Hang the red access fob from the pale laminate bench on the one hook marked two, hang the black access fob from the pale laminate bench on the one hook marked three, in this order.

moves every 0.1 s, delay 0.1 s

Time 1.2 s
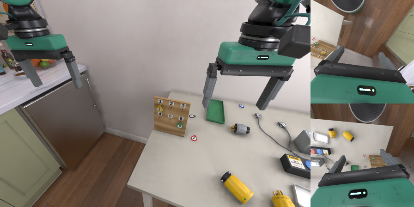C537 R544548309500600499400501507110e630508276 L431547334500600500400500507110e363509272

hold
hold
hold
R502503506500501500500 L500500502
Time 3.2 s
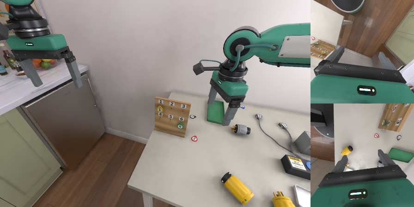C537 R553577337501600499504501600093e628510282 L431547334500600500400500507110e363509274

R505521513501531500500e495501507
R505521513500531501500e494501508
R504521512500531501496
R504522512500531500500
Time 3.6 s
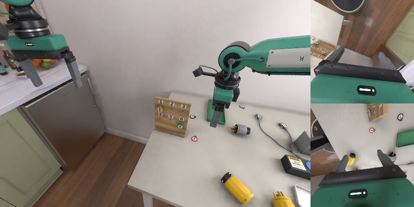C537 R555586342500600499545501589089e627511284 L431547334500600500400500507110e362509274

R504522512501531500500
R504522511501531500500e499513511
R505522510500531500500e499515512
R505523510500531500500e500517512
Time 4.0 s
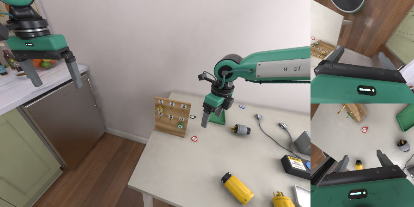C537 R557597348500600499584500554089e625515289 L431547334500600500400500507110e363509274

R504522510500531500500e500518512
R504523509500532500500e498514511
R503523508501532500500e499515511
R503523507501531500500e500519511
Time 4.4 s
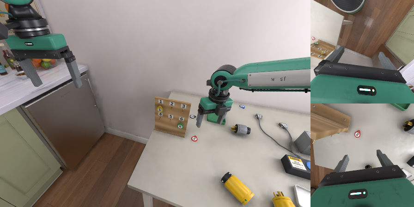C537 R558608353500600500600500509089e625521294 L431547334500600500400500507110e363509274

R503525507500531500500e498516511
R503528508500530500500e498520512
R503531507500528500500e499524512
R503534505500522500500e498523511
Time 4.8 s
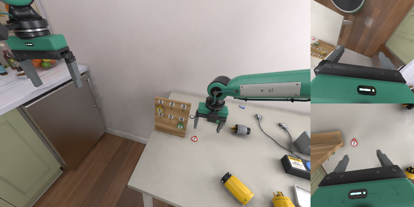C537 R559621356500600499593500464089e625530299 L431547334500600500400500507110e363509274

R502532504501513500500e495517511
R501524502501506500500
R500514500
R500506499
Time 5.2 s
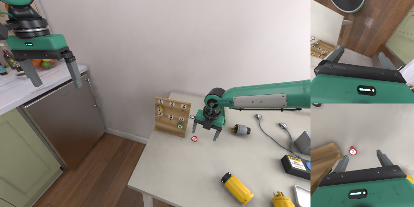C537 R560632357500600500588500452089e624535302 L431547334500600500400500507110e362509273

hold
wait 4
R501498498
hold
hold
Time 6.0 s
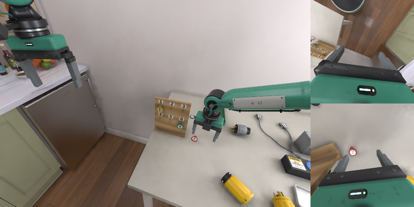C537 R560632357500600500588500452089e624536301 L431547334500600500400500507110e362509274

hold
R498502500
R496506501
R493512501500501500500
R492517501
